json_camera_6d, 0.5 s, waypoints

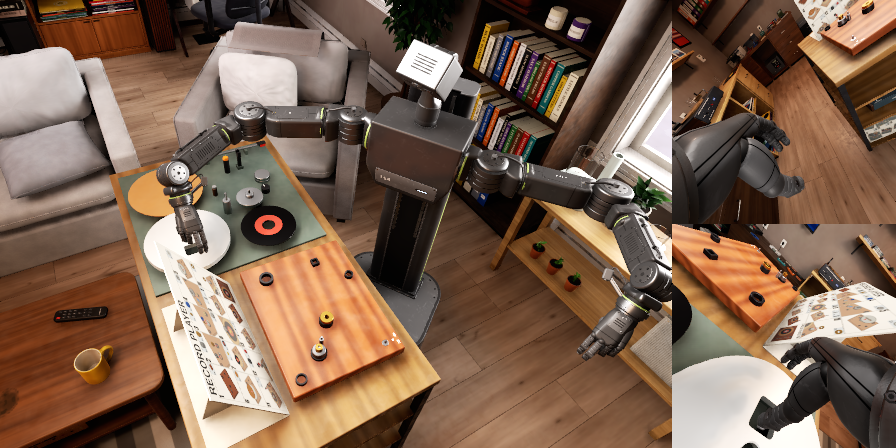R -392 47 1261, -6 69 72, 48 65 -59, 68, tips 12 -1 105, 20 80 105, 6 79 106, -8 34 56, -18 33 50. L 583 280 1014, -6 69 72, 73 -46 50, 43, tips 12 -12 104, 20 -67 105, 5 -67 105, -8 -34 56, -18 -33 50. Base. Camera 1067, 6 -69 -73
{"right": {"position": [-0.392, 0.047, 1.261], "rotation": [0.878, -0.308, 0.368, 0.476, 0.654, -0.588], "gripper": 0.068, "thumb": [0.012, -0.001, 0.105], "index": [0.020, 0.080, 0.105], "middle": [0.006, 0.079, 0.106], "ring": [-0.008, 0.034, 0.056], "little": [-0.018, 0.033, 0.050]}, "left": {"position": [0.583, 0.280, 1.014], "rotation": [-0.677, -0.562, 0.475, 0.734, -0.460, 0.500], "gripper": 0.043, "thumb": [0.012, -0.012, 0.104], "index": [0.020, -0.067, 0.105], "middle": [0.005, -0.067, 0.105], "ring": [-0.008, -0.034, 0.056], "little": [-0.018, -0.033, 0.050]}, "base": [0.000, 0.000, 0.000]}

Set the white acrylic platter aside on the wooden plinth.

{"right": {"position": [-0.447, 0.028, 1.310], "rotation": [0.878, -0.307, 0.368, 0.475, 0.659, -0.583], "gripper": 0.068, "thumb": [0.012, -0.001, 0.105], "index": [0.020, 0.080, 0.105], "middle": [0.006, 0.080, 0.106], "ring": [-0.008, 0.034, 0.056], "little": [-0.018, 0.033, 0.049]}, "left": {"position": [0.583, 0.280, 1.014], "rotation": [-0.677, -0.563, 0.475, 0.733, -0.460, 0.500], "gripper": 0.043, "thumb": [0.012, -0.012, 0.104], "index": [0.020, -0.067, 0.105], "middle": [0.005, -0.067, 0.105], "ring": [-0.008, -0.034, 0.056], "little": [-0.017, -0.033, 0.050]}, "base": [0.000, 0.000, 0.000]}
